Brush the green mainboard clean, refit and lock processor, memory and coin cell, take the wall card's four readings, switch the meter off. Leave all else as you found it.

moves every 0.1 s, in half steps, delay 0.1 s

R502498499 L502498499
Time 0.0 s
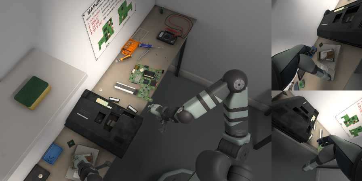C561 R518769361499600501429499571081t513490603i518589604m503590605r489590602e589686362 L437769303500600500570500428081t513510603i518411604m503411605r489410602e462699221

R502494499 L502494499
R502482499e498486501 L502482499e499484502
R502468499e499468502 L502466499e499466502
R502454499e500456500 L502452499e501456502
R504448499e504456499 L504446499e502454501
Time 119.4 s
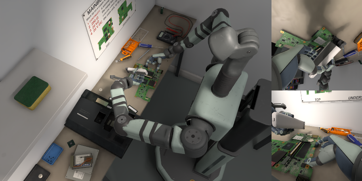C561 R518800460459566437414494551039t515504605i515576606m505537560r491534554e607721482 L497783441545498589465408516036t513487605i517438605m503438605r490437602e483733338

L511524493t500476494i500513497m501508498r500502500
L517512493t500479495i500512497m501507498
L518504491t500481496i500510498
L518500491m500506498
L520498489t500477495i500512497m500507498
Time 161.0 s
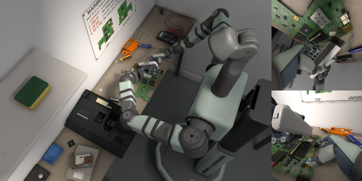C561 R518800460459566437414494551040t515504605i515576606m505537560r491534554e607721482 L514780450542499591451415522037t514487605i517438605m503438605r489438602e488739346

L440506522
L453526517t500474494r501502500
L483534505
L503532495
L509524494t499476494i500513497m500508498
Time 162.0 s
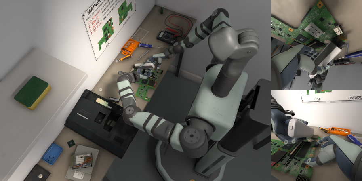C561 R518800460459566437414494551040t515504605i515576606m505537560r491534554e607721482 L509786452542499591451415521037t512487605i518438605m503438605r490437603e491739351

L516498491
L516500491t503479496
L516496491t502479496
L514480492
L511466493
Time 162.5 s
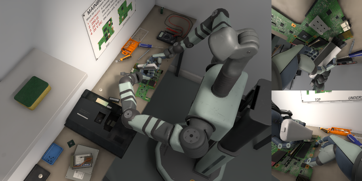C561 R518800460459566437414494551040t515504605i515576606m505537560r491534554e607721482 L513785450542499591451415521037t513487605i517438605m503438605r490437603e490740348

L505458497t501477495
L498462499
L474476505
L449492512t501476494i500513497
L438506515t501475494
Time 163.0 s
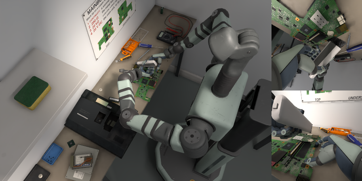C561 R518800460459566437414494551040t515504605i515576606m505537560r491534554e607721482 L510778451542499591451415522037t513487605i517438606m503438605r490438602e488737346

L440514514m501508498
L463524508r500503499
L488532501
L503532495
L511524493
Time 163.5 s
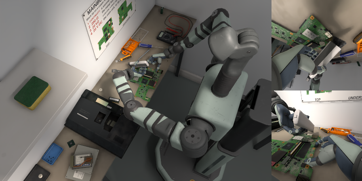C561 R518800460459566437414494551040t515504605i515576606m505537560r491534554e607721482 L500784453542499591451415522037t513487605i518438606m504438605r490438602e492734355

L514510492
L516502491
L518500491
L518500489t502476495r500502500
L518500489
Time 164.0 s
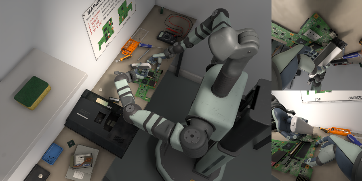C561 R518800460459566437414494551040t515504605i515576606m505537560r491534554e607721482 L504786452542499591451415521037t512487605i518438605m504438605r490437602e491737352

L518502489t503477495i499511497m500507498
L518502491t503478495
L516498491
L516498491t502474494i500514497m500508498r500503499
L518498491t502469491i500516496m500510497r500504499
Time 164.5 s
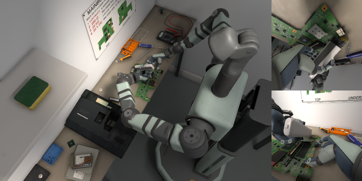C561 R518800460459566437414494551040t515504605i515576606m505537560r491534554e607721482 L508786450542499591451415521037t513487605i517438605m504438605r490437602e489739348

L518498491t502468491i500517496
L516500491t502469491
L511500495t502470491r500503500
Lt502472492i499515496m500509497
L501498498t501474494i499514497m500508498
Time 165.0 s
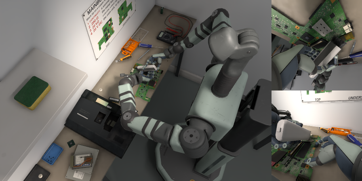C561 R518800460459566437414494551040t515504605i515576606m505537560r491534554e607721482 L512786448542499591451415521036t513487605i518438605m504438605r489437602e489741345

Lt501477495i500513497
Lt501479495i500511497m500507498
L501496498t500483497i500509498m500506498r500502500
L503482497t500484497
L505464497t501478496i500511498m500507498
L505458497t502471493i500515497m501509498r500504499
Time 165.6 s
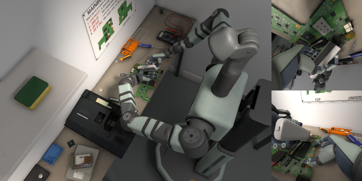C561 R518800460459566437414494551040t515504605i515576606m505537560r491534554e607721482 L512785448542499591451415522037t513487605i517438605m503438605r489438603e488740345

L499462498t502467490i500518495m501510497r500505499
L475476507
L450492515t501470491i499517496m500510497
L440506522t500471492r501504499
L444514521t500474493i499515497m500509498
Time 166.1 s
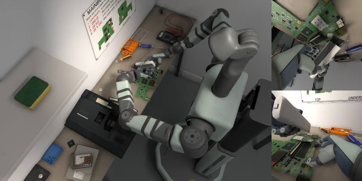C561 R518800460459566437414494551040t515504605i515576606m505537560r491534554e607721482 L508778450542499591451415522036t514486605i518438605m504438605r489438603e487735346

L466524511t499477494i500514497m500508498r501503499
L488532501t499480496i500512498m500507498r500502500
L503532495t498483497i500510498m500506498
L511524493t498485497i500509498r500501500
L514512492t499486498i500508499m501505499r500502500
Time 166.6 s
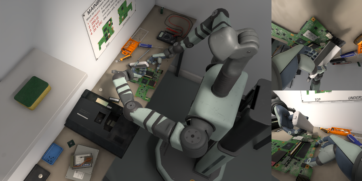C561 R518800460459566437414494551040t515504605i515576606m505537560r491534554e607721482 L500784453542499591451415522037t513487605i517438605m503438605r489438603e492735354

L516502491t500483497i500509499
L518502489t502474494i500512497m500507498r500503499
L520504490t503470492i500515496m500509497r500505499
L520504490t503471492i500514496
L520502490t504472493r500504499
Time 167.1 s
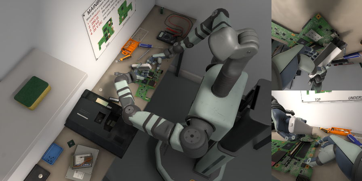C561 R518800460459566437414494551040t515504605i515576606m505537560r491534554e607721482 L504786451542499591451415521037t511488605i518439605m503438605r489437603e490737351

L518500489m500508498
L518496489e499514490
L518496491t502474494i499513497
L518496491t501475494r500503500
L518496491t501476494i499512497m500507498
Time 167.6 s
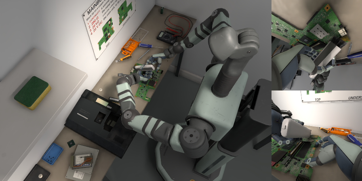C561 R518800460459566437414494551040t515504605i515576606m505537560r491534554e607721482 L509786449542499591451415521037t513487605i518438605m503438605r489438602e489741347

L518494491
L514482492t501477495
L511466493t501476494
L505458497t501475494i500513497r501504499
L496462499
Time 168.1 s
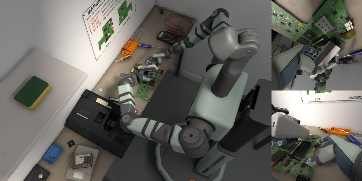C561 R518800460459566437414494551040t515504605i515576606m505537560r491534554e607721482 L513782447542499591451415521037t513487605i517438605m503438605r489438603e488741343

L457484509i500514497m501508498
L426506518r500503499
L442524514t500475494
L478532504
L503532497
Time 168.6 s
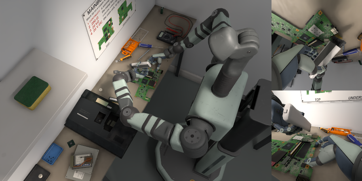C561 R518800460459566437414494551040t515504605i515576606m505537560r491534554e607721482 L502780450542499591451415522037t513487605i517438605m504438605r489438602e489735349

L511522493
L516514491
L518510489
L520506489t502476494i500512497r501503500
L520500490
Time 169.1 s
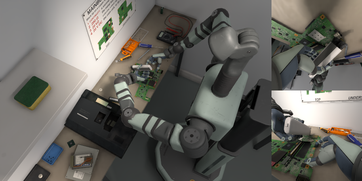C561 R518800460459566437414494551040t515504605i515576606m505537560r491534554e607721482 L505786449542499591451415521037t511487605i517439605m504438605r489437602e489739348

L520498490
L520498490
L520498489
L520494489t502475494i500513497r500504499
L516480491
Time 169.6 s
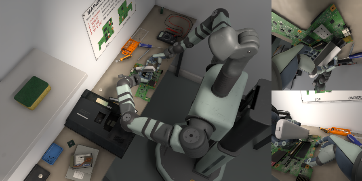C561 R518800460459566437414494551040t515504605i515576606m505537560r491534554e607721482 L510786446542499591451415522037t512487605i517438605m504438605r490437603e488741344

L511462495
L505456497
L496462499
L460484513
L428504525
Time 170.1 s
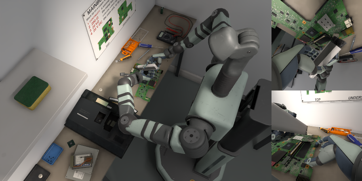C561 R518800460459566437414494551040t515504605i515576606m505537560r491534554e607721482 L512779445542499591451415522037t513487605i518438605m504438605r490438602e486739341

L444508521
hold
hold
hold
hold
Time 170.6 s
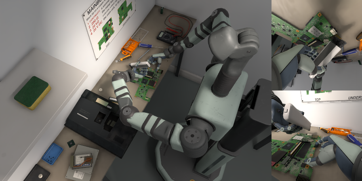C561 R518800460459566437414494551040t515504605i515576606m505537560r491534554e607721482 L502779449542499591451415522037t513487605i518438605m504438605r490438602e488735349

hold
L499516498
L501530498
L505532497
L511522495
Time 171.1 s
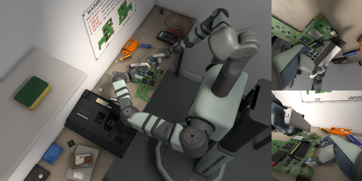C561 R518800460459566437414494551040t515504605i515576606m505537560r491534554e607721482 L502782449542499591451415522037t513487605i518438605m504438605r490438602e489736349

L514514492
L518508489
L520504489
L520502489
L520498490
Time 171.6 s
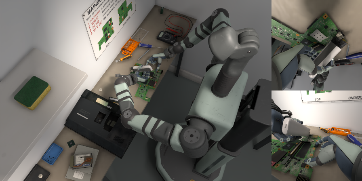C561 R518800460459566437414494551040t515504605i515576606m505537560r491534554e607721482 L506786448542499591451415522037t513487605i518439605m504438605r490438602e489739347

L520498490
L520498490
L520496490
L516480491
L511462493
